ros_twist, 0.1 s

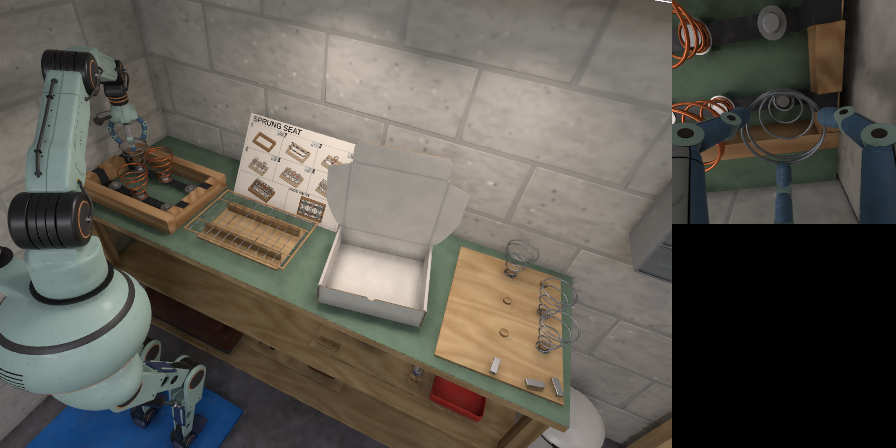R 503 391 919, 0 0 -100, 62 78 0, 76, tips 0 -46 147, 40 23 146, -40 23 146. Base. Camera -359 -755 1715, 69 26 -67, 42 -91 7

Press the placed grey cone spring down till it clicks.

twist: {linear: {x: -0.001, y: -0.061, z: 0.075}, angular: {x: 0.00, y: 0.00, z: 0.00}}
gripper: {position: 0.090}
thumb: {thumb_x: 0.000, thumb_y: -0.128, thumb_z: 0.004}
index: {index_x: 0.118, index_y: 0.070, index_z: -0.004}
middle: {middle_x: -0.120, middle_y: 0.071, middle_z: -0.008}
cmd_vel: {linear: {x: 0.000, y: 0.000}, angular: {z: 0.00}}
